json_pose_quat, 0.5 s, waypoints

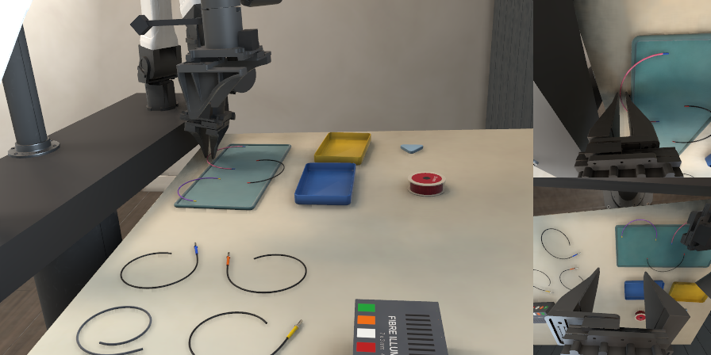R 300 -12 166, 1 -3 -100, 5 100 -3, 75. L 210 194 14, -16 -15 -98, 98 11 -17, 12. Camera 661 -813 380, -30 88 -36, 95 29 -7
{"right": {"position": [0.300, -0.012, 0.166], "rotation": [0.003, 0.023, 1.000, -0.013], "gripper": 0.075}, "left": {"position": [0.210, 0.194, 0.014], "rotation": [0.008, -0.657, -0.746, 0.109], "gripper": 0.012}}

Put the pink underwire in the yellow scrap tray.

{"right": {"rotation": [0.003, 0.022, 1.000, -0.013]}, "left": {"position": [0.212, 0.193, 0.013], "rotation": [0.004, -0.658, -0.745, 0.107], "gripper": 0.001}}
